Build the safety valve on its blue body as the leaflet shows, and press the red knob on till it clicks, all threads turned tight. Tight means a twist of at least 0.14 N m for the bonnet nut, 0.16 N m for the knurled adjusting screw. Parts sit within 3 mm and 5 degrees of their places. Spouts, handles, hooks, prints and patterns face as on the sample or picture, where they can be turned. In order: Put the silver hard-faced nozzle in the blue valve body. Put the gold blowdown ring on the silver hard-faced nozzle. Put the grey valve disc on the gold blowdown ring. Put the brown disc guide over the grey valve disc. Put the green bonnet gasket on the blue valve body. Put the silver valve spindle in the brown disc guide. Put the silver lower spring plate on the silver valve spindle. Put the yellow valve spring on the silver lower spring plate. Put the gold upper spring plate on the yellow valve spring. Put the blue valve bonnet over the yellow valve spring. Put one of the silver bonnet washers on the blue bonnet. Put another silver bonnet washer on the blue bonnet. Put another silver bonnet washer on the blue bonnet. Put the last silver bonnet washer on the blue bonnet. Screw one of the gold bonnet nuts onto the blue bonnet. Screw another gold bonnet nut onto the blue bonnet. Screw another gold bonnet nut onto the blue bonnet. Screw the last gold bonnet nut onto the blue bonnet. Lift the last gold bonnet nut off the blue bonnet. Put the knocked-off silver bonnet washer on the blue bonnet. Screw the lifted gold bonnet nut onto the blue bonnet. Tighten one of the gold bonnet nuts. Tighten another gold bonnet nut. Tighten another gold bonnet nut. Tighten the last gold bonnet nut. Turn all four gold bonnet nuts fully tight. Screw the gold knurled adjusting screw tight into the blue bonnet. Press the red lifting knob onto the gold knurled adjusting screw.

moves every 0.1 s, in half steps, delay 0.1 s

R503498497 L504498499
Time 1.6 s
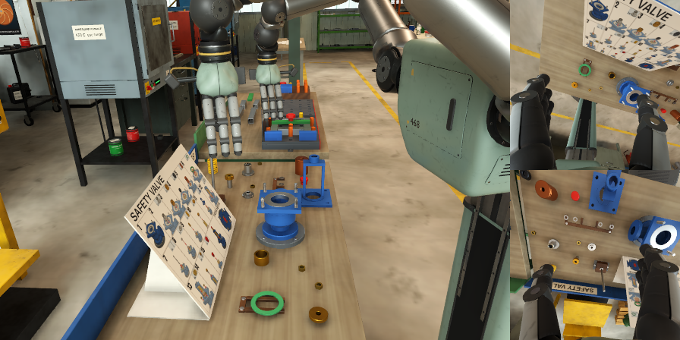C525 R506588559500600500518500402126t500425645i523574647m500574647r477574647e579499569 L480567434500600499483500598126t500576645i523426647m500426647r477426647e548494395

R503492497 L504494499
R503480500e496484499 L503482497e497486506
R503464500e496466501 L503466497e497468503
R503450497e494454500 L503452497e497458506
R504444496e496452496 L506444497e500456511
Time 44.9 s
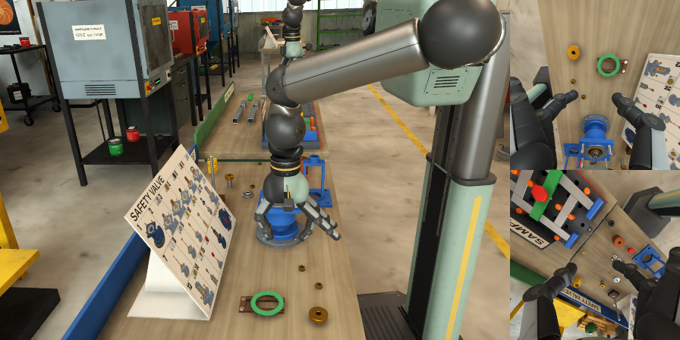C525 R532580639500600500564500423054t500463645i523602629m500535646r477603629e599480655 L511620425500600500400500509052t500535645i523397629m500466647r477400631e569518390

hold
R510510496500504500500
R516524493500514500500
R520544489500534500500
R521560488500556500500
R523568489500572500500
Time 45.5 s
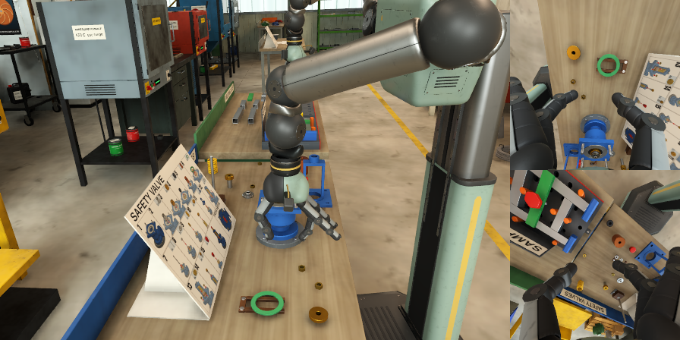C525 R534585637500600500553500415054t500463645i523602629m500535646r477603629e599483657 L511620425500600500400500509052t500535645i523397629m500466647r477400631e569518390

R520566489500580500500
R517562489500586500500
R517560489500588500500
R519556490501586501500
R519554490501586501500
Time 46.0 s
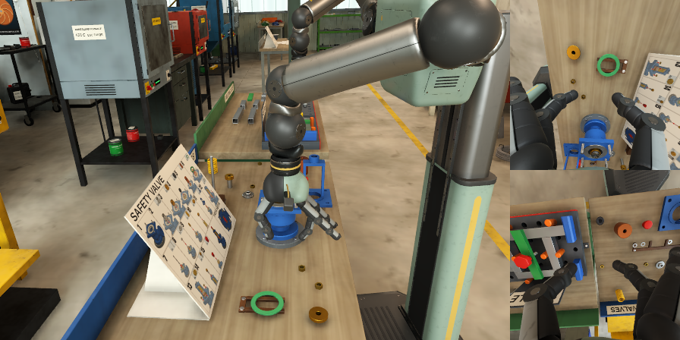C525 R538603634500600500481500402054t500463645i523602629m500535646r477603629e595495663 L511620425500600500400500509052t500535645i523397629m500466647r477400631e569518390

R517556492500586500500
R516556493500584500500
R516562490500586500500
R517566489500584500500
R523584486500580500500
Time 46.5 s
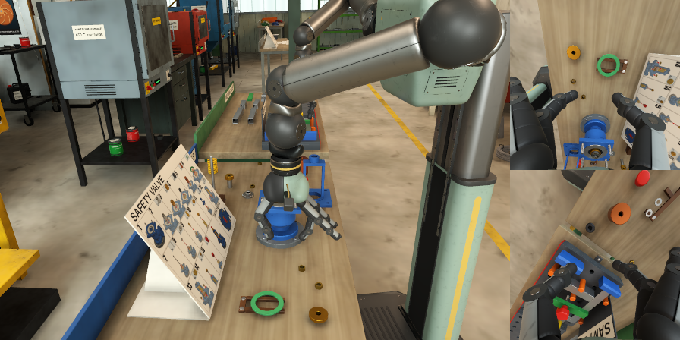C525 R542619632500600500416500445054t500463645i523602629m500535646r477603629e592506667 L511620425500600500400500509052t500535645i523397629m500466647r477400631e569518390

R527598485501570501500
R527606485501542501500
R526604486
R520582489
R513552493500500500500
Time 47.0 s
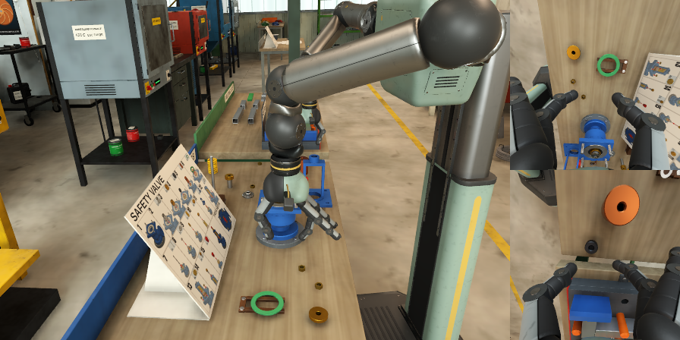C525 R548646628500600500400500491054t500463645i523602629m500535646r477603629e588526669 L511620425500600500400500509052t500535645i523397629m500466647r477400631e569518390

R507522496
hold
hold
hold
hold
hold
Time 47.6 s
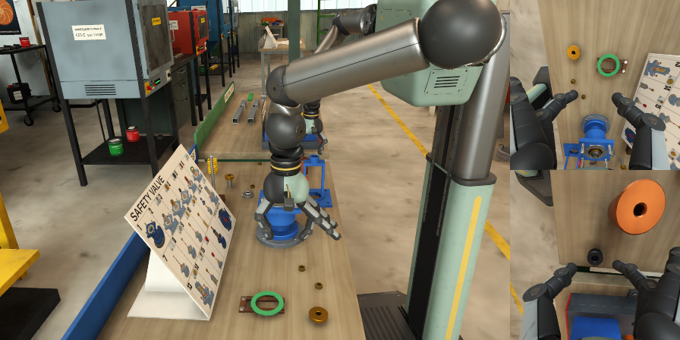C525 R549653627501600500400501491054t500463645i523602629m500535646r477603629e587532669 L511620425500600500400500509052t500535645i523397629m500466647r477400631e569518390

R501498501
hold
R501498501
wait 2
R501516499t500502500m500498500
R501534499t500505500m500495500
R501538499
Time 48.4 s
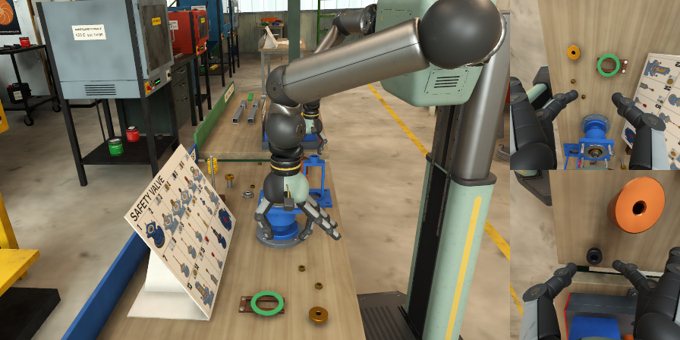C525 R549654628500600500400500491054t500463645i523602629m500534646r477603629e587533669 L511620425500600500400500509052t500535645i523397629m500466647r477400631e569518390

R501530499t500505500m500495500
R504518499t500505500m500495500
Rt500505500m500495500
Rt500505500m500495500
Rt500505500m500495500
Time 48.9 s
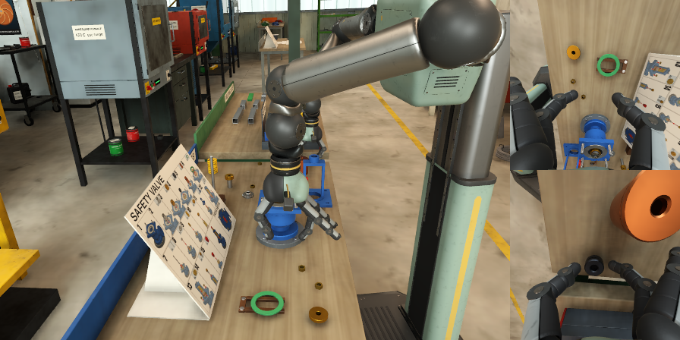C525 R549661628501600500400501491040t500470645i523602629m500527646r477603629e587539668 L511620425500600500400500509052t500535645i523397629m500466647r477400631e569518390

Rt500505500m500495500
Rt500505500m500495500
Rt500505500m500495500
Rt500505500m500495500
Rt500502499m500497499
